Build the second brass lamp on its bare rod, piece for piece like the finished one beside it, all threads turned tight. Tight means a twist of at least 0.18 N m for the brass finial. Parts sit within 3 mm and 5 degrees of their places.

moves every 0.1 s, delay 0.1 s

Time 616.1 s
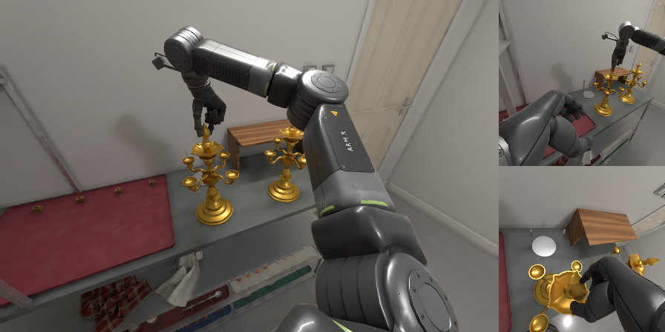C534 R467559383489597476540526588021t515522625i515572626m507544570r490541563l478540555e534526345 L398556280565571525516519403040t515480624i521426625m504426625r488425622l473423609e377563175 E453533

R500499499500488500500m500500502r500500502l501499503
R499499499500466500500m500500502r500500502e513502501
R499499500500451500500l500500502
R499499499500445500500m500500502
R499499499500445500500m500500502r500500501
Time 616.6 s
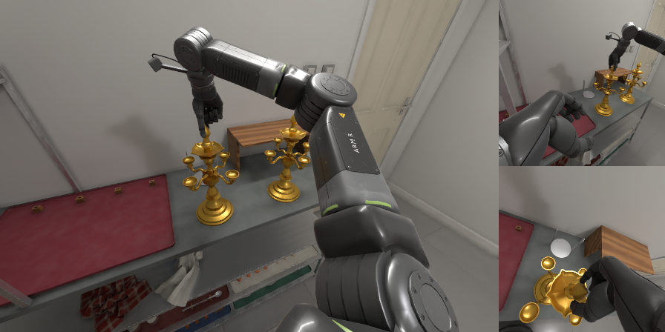C534 R466558383506596474481526595021t515522625i515572625m506543573r490541565l479539559e540528346 L398556280565571525516520403040t515480624i521426625m504426625r488425622l473423609e377563176 E453533

R499499498500444501500l500500501e510509503
R499499498500445501500
R499499497500444501500
R500499496500445500500
R500499496500444500500e486505502
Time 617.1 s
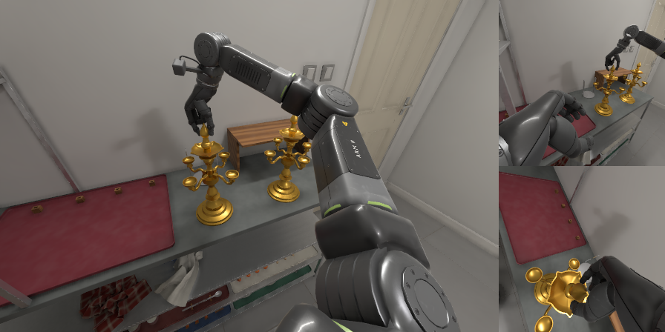C534 R466559383525596491410527533021t515522625i515573625m506543574r490541566l478539559e540534348 L398556280565571525516519403040t515480624i521426625m504426625r488425622l473423609e377563175 E453533

R500499497500445500500t500506500i500496500e480501501
R501498496500444500500
R501498497500456501500t500506500i500495500
R501499498500478501500t500501500i500495500
R501499499501506500500t499503499i500499500
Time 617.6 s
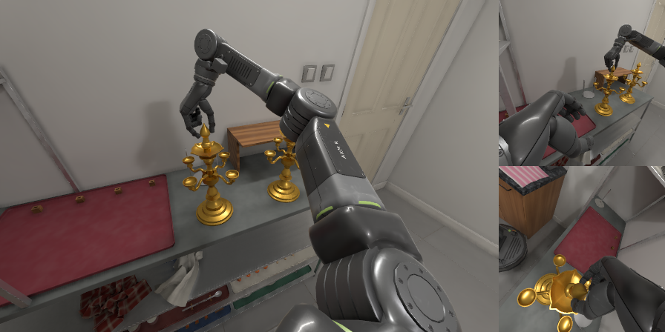C534 R466558383523597511413525458016t516525625i515569626m506543574r490541566l478539559e531534348 L398556280565571525516519403040t515480624i521426625m504426625r488425622l473423609e377563175 E453533

R500499501501533499500t500508498i501495499m500500499r500500499l501501499
R501499502500550500500t501514497i502491498m500500497r500500497l501501498e524498499
R501499502500555501500t502515496i502488497l501500497
R501499501500556500500m500500497r500500497l501500497
R501499501500556500500i501487497m500500497r500500497e512491496
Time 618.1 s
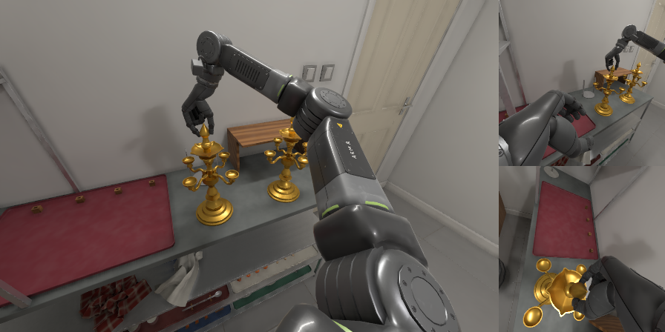C534 R466559383525596490410527535013t514528624i516568625m507543571r490541563l479539556e540534348 L398556280565571525516520403040t515480624i521426625m504426625r488425622l473423609e377563175 E453533

R501499501500556500500t503513497m500500497r500500497l500500498
R502499501501556500500m500500497r500500497l500500498
R502499500501555500500
R503499500500556500500m500500497r500501497l500501498e489487496
R503499500500556500500
